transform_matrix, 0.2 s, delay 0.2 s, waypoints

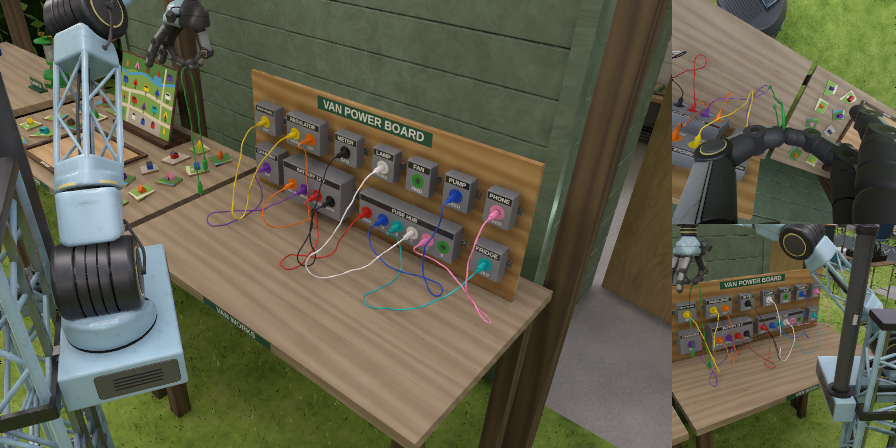R 318 718 488, -17 -4 -98, -78 61 11, 0, tips 0 -11 159, 30 94 177, 0 7 162, -30 94 176. Base. Camera 178 -888 985, 29 79 -54, 94 -34 1
matrix: -0.600 -0.782 -0.167 0.318 -0.788 0.614 -0.044 0.718 0.137 0.105 -0.985 0.488; gripper: 0.000; thumb: 0.000 -0.011 0.159; index: 0.030 0.094 0.177; middle: 0.000 0.007 0.162; ring: -0.030 0.094 0.176
base: 0.000 0.000 0.000

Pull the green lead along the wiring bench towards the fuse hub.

matrix: -0.600 -0.782 -0.167 0.318 -0.788 0.614 -0.044 0.718 0.137 0.105 -0.985 0.487; thumb: 0.000 0.012 0.141; index: 0.030 0.093 0.176; middle: 0.000 -0.029 0.130; ring: -0.030 0.094 0.177
base: 0.000 0.000 -0.001
